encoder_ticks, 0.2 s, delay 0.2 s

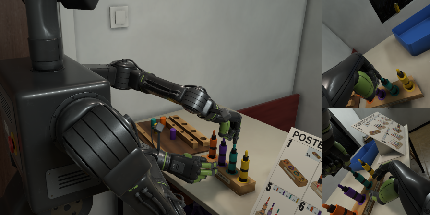R joints 32 -8 -74 76 131 107 -9, 504 35 845, 96 8 -28, 8 -100 0, 33, tips 15 23 124, 24 70 125, 6 71 125, -10 40 66, -22 39 59. L joints 79 21 -91 95 27 -74 88, 591 18 912, 27 -6 -96, -96 -6 -27, 0, tips 21 -44 80, 18 -46 124, 6 -44 75, -10 -40 67, -22 -39 60. Torso joints 392. Base. Camera -148 -699 1405, 50 79 -36, 85 -53 2
2414,1956,1207,2910,3540,3265,1951,33,15,23,124,24,70,125,6,71,125,-10,40,66,-22,39,59,2950,2287,1015,3127,2360,1203,3049,0,21,-44,80,18,-46,124,6,-44,75,-10,-40,67,-22,-39,60,392,0,0,2048

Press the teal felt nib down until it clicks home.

2416,1955,1209,2907,3543,3262,1951,33,15,23,124,24,71,125,6,71,125,-10,40,65,-22,39,60,2944,2284,1001,3115,2361,1214,3055,0,21,-44,81,18,-48,125,6,-44,75,-10,-40,67,-22,-39,60,391,0,0,2048
